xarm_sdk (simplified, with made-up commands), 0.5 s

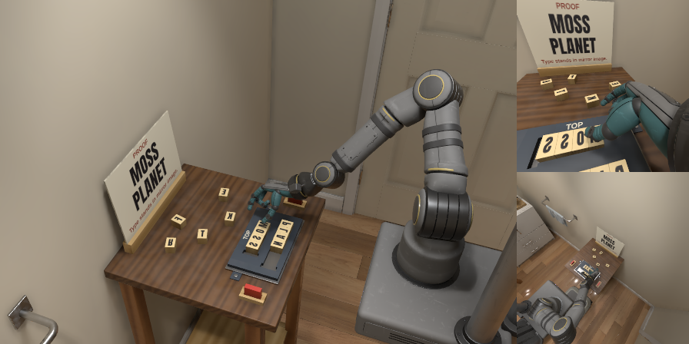R 483 -46 56, 35 58 -73, 85 -53 -2, 32, tips 13 9 104, 13 69 105, 5 37 62. Base. Camera 158 845 1021, 26 -71 -66, -94 -35 1
arm.set_servo_cartesian([482.8, -46.2, 55.8, -178.7, -43.0, 56.8])
arm.set_gripper_position(333)
arm.move_thumb(12.6, 8.8, 104.4)
arm.move_index(13.0, 69.3, 105.5)
arm.move_middle(5.5, 36.5, 61.9)
base.move(0.0, 0.0, 0.0)

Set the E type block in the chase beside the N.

arm.set_servo_cartesian([580.9, -116.4, 53.8, -179.8, -41.0, 15.4])
arm.set_gripper_position(337)
arm.move_thumb(12.7, 8.6, 104.4)
arm.move_middle(5.5, 36.5, 62.2)
base.move(0.0, 0.2, 0.0)
